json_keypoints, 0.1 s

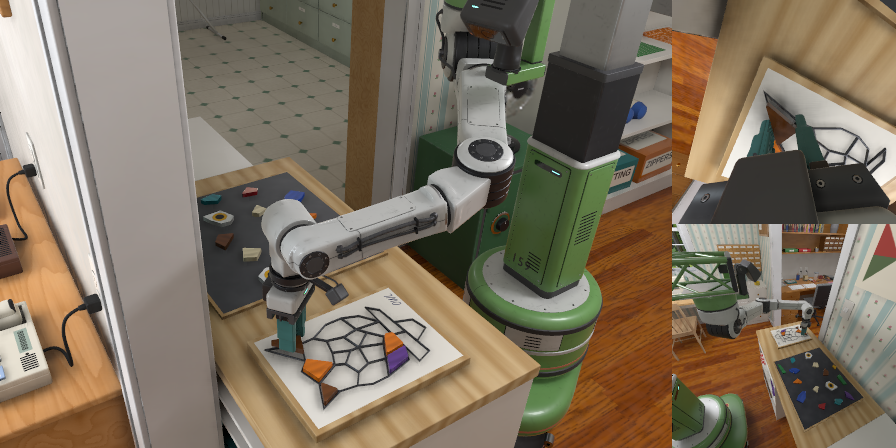R 875 210 54, 0 0 -100, -78 -62 0, 30. Base. Camera 1259 919 818, -46 -70 -55, -84 54 3
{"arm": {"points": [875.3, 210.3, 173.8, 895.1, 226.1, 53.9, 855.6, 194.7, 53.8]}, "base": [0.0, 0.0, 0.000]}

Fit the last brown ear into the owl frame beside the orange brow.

{"arm": {"points": [875.5, 210.4, 168.4, 893.0, 224.4, 48.4, 858.1, 196.7, 48.4]}}
